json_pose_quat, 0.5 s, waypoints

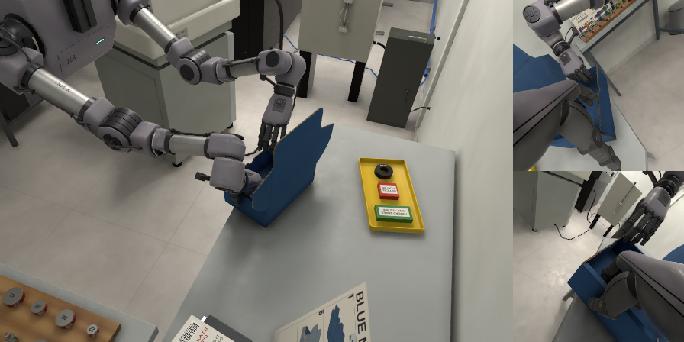R 638 -110 845, -1 -2 -100, -3 100 -2, 5, tips 15 31 124, 21 53 125, 5 50 123, -12 42 58, -27 39 52. L 630 116 901, -1 2 -100, -5 100 2, 96, tips 15 12 123, 26 -106 124, 5 -106 125, -16 -106 122, -40 -102 103. Base. Camera 982 -754 1695, -29 64 -71, 91 42 1
{"right": {"position": [0.638, -0.110, 0.845], "rotation": [0.006, 0.015, -1.000, 0.010], "gripper": 0.005, "thumb": [0.015, 0.031, 0.124], "index": [0.021, 0.053, 0.125], "middle": [0.005, 0.050, 0.123], "ring": [-0.012, 0.042, 0.058], "little": [-0.027, 0.039, 0.052]}, "left": {"position": [0.630, 0.116, 0.901], "rotation": [0.006, 0.024, -1.000, -0.010], "gripper": 0.096, "thumb": [0.015, 0.012, 0.123], "index": [0.026, -0.106, 0.124], "middle": [0.005, -0.106, 0.125], "ring": [-0.016, -0.106, 0.122], "little": [-0.040, -0.102, 0.103]}, "base": [0.000, 0.000, 0.000]}

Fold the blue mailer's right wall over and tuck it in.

{"right": {"rotation": [0.003, 0.015, -1.000, 0.012], "gripper": 0.000, "thumb": [0.016, 0.044, 0.121], "index": [0.020, 0.045, 0.122], "middle": [0.005, 0.047, 0.121], "ring": [-0.012, 0.043, 0.056]}, "left": {"thumb": [0.016, 0.013, 0.123]}, "base": [0.069, -0.037, 0.000]}
